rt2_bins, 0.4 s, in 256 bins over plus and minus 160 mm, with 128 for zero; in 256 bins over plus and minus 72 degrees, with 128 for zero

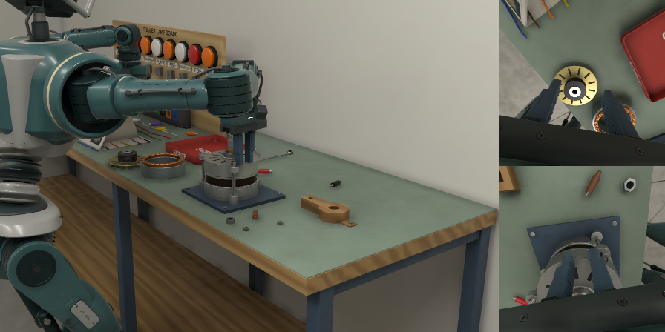R 410 -264 969, 0 0 -100, -99 -10 0, 22. L 380 275 1018, 2 0 -100, 71 -71 1, 56. Base. Camera -466 -1493 1412, 56 77 -29, 81 -59 0

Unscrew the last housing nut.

0 114 142 128 128 128 128 204 128 128 128 128 128 128 126 128 128 128
